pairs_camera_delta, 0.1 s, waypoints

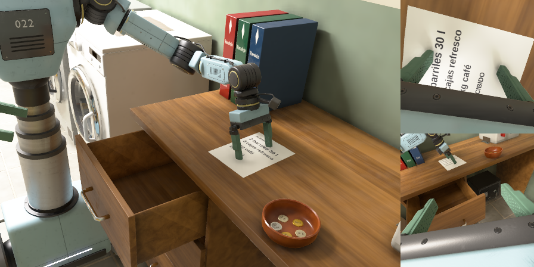R -393 -22 784, 93 21 29, 18 44 -88, 110. L 155 44 1063, 16 96 24, -79 27 -55, 110. Camera 1340, 6 -86 -50

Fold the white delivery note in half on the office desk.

R: position x=+1 y=+1 z=+0 rotation rx=+0.0 ry=+0.0 rz=+0.1 | L: position x=+0 y=+3 z=+2 rotation rx=+0.3 ry=-0.1 rz=+0.1
